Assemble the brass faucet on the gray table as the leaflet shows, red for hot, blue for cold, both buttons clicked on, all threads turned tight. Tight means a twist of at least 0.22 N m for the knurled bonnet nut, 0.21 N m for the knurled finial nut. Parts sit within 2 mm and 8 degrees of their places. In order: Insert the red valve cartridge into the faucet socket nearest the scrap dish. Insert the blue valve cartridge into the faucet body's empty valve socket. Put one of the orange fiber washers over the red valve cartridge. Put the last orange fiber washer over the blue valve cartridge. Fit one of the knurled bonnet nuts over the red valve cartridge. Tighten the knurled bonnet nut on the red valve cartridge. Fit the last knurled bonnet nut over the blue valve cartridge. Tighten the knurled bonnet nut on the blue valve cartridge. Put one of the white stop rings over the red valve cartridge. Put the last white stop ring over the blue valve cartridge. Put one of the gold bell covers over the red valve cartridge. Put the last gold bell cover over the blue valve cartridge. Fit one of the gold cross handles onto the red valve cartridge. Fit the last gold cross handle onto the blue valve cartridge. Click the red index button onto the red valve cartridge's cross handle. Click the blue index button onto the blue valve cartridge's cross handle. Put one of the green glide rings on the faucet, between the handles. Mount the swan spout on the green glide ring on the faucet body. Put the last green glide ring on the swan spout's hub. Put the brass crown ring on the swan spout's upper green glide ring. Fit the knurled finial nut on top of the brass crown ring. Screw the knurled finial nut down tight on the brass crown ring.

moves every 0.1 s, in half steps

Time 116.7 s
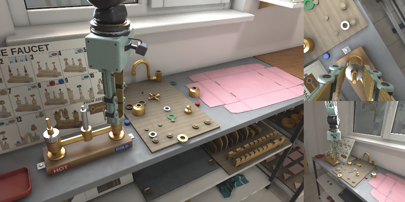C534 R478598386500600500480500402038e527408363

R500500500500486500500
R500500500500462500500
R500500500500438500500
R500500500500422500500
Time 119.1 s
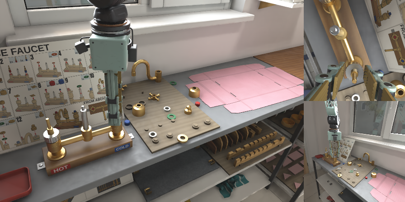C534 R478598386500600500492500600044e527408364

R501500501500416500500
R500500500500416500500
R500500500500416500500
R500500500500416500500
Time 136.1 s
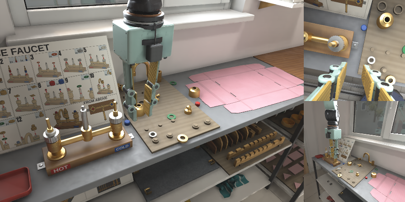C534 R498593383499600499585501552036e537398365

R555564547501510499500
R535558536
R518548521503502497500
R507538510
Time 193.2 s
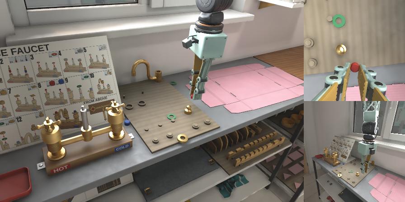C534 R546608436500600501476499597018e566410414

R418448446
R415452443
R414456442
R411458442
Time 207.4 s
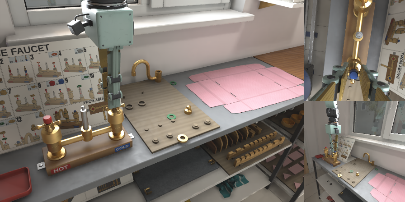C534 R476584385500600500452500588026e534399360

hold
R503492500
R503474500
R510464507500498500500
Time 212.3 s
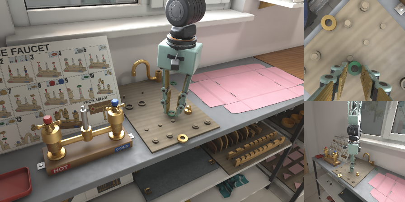C534 R524614418499600500409499540031e545415400

R459442473
R445430464
R435428460
R431430459
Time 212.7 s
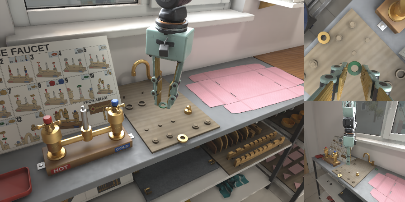C534 R514600411500600501409500540031e545404387

R428432456
R427436452
R422440453
R424444452
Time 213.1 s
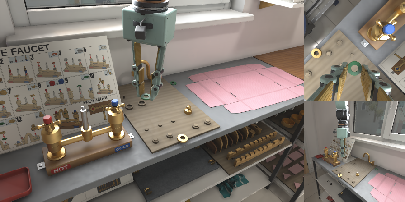C534 R499587402500600501409500540031e543397373

R421448452
R418452449
R415456446
R415460446
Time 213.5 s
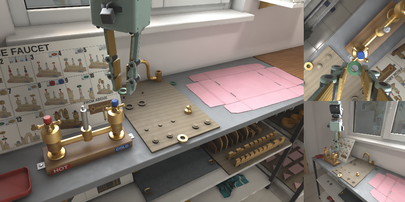C534 R482576391501600501409500541031e540394361

R415468446
R415478449
R425490453
R438502460
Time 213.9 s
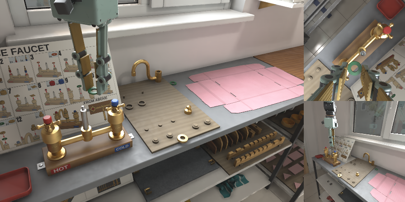C534 R465570380501600501409501541031e534396352

R461516474
R479524487
R494526497
R500524500
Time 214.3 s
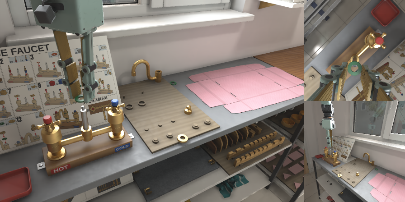C534 R459574376501600500408501540031e530400351

R501516501
hold
R500500500
hold
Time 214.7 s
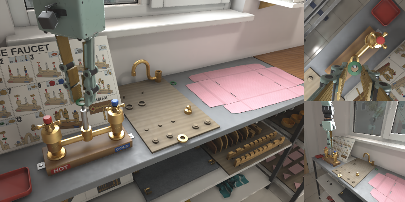C534 R459577376500600500409500540031e529400351

R500502500
R500514500
R500526500
R499532501
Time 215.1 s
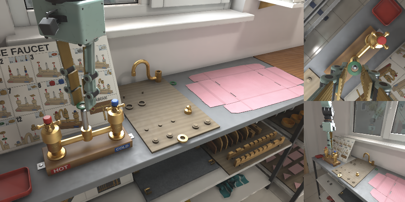C534 R459580376500600500409500540031e528402352

R500526500
R500526500
R500528500
R500536500
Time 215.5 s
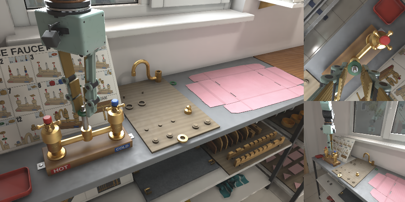C534 R459586376500600500409500540031e525406353

R500544500
R500550500
R500548500
R500538500
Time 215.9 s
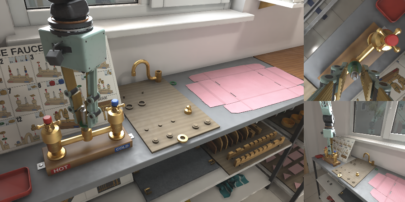C534 R459596376500600500409501540031e520412354

R500530500
R500516500
hold
hold
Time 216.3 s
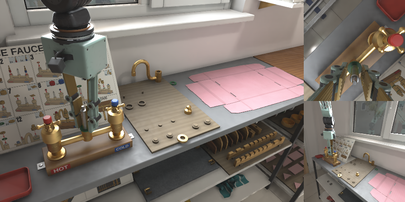C534 R459599376500600500409500540031e519415355

R500500500500500500510
R500500500500500500508
hold
hold
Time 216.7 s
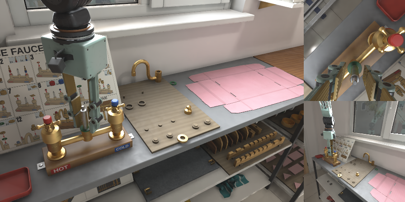C534 R459599376500600500409500540039e519415355

R500498500
R500484500
R500466500
R500452500
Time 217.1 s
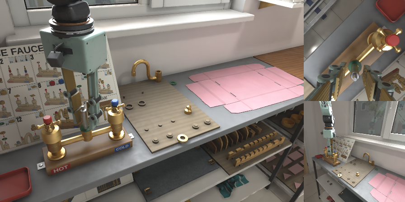C534 R459594376500600500409500540039e520412355

R500446500
R500446500
R500446500
R501448501
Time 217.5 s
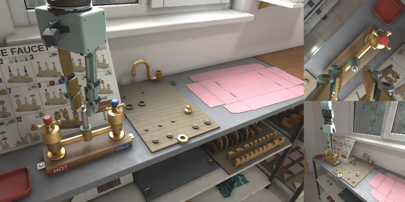C534 R459583376499600500409499540039e526405353

R504452507500502500500
R515460524501508501500
R528472543500514503500
R541484561499524504500
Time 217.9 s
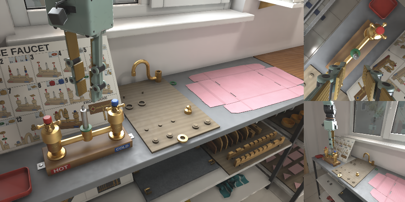C534 R463575382497600501412497547039e532398354

R545492571500532506500
R542500568501536507500
R539502560501536507500
R536506557501538507500
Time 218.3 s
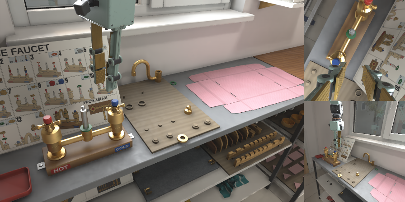C534 R472575396492600502427493568039e539395363

R535506555503538506500
R534506551504536507500
R534508551504536507500
R534508551503536508500
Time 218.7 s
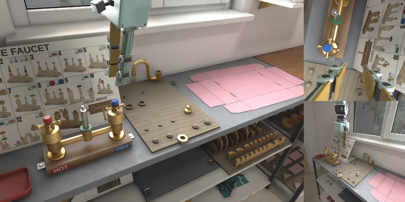C534 R479577407487599506449489585039e544394369

R534508554503538508500
R534508554503538508500
R534510551503536508500
R532510552503536508500
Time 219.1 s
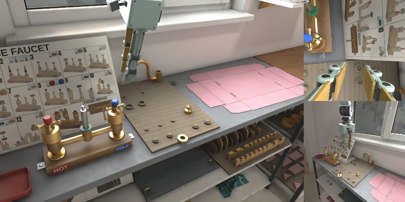C534 R486579419483598510475485596039e548394375

R535510552503536508500
R535512552503536508500
R534512554501536510500
R532512552501536510500
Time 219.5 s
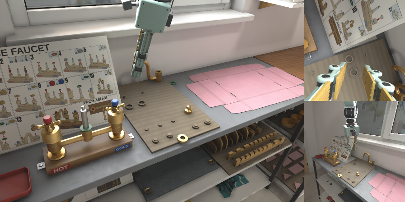C534 R493581430479597516502484599039e552394382

R534512554500536511500
R534512554500536511500
R538512555500536511500
R537514554501536513500
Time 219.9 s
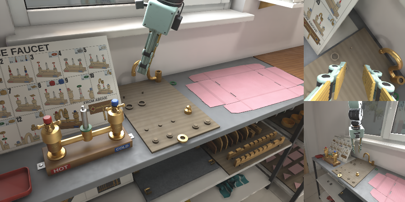C534 R499584441476595521530486595039e556396389

R537516554501536513500
R538516558501534513500
R538514558500536514500
R536516557503536514500
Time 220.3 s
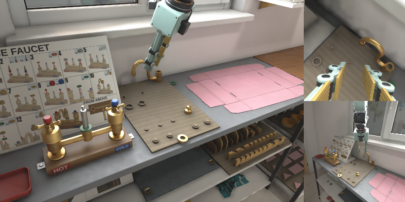C534 R506587452473592527554491584039e559399396

R538518558504536513500
R542522565506536511500
R543522572504536510500
R542526574504532507500
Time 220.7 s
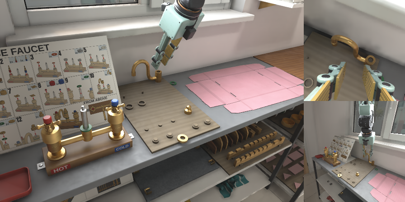C534 R515591466474590535574495567039e563403405

R538528567504524504500
R525528551504514504500
R511528534504508501500
R500526520
